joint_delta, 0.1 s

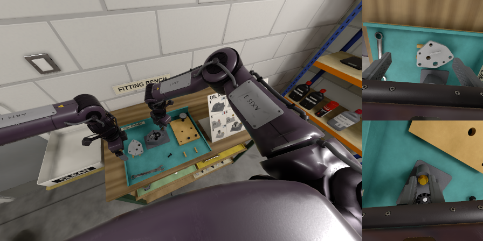R joints 98 0 -133 67 -52 23 -147, 556 -33 879, 0 0 -100, -78 -63 0, 20. L joints 98 41 -114 106 -70 1 70, 455 177 929, 0 -1 -100, 99 11 0, 110. Torso joints 783. Base. Camera 129 -20 1486, 58 -18 -79, -29 -96 0

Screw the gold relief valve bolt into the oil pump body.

R500499502498497500505480 B500500500
